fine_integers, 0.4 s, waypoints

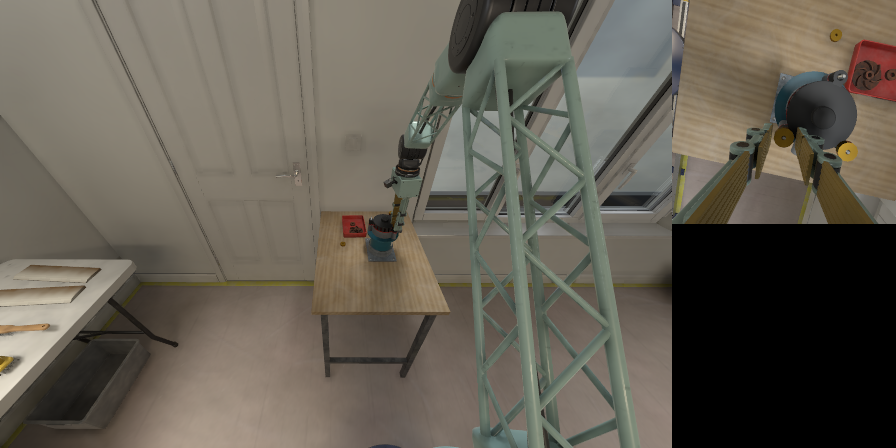R 866 -60 218, 0 0 -100, 100 9 0, 37. Base. Camera 66 210 830, 79 0 -61, 0 -100 0
86649,-6015,21846,-21169,-23206,47,3699,0,0,0

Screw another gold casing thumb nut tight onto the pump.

86671,-6012,21808,-20631,-23682,52,1806,2,9,2
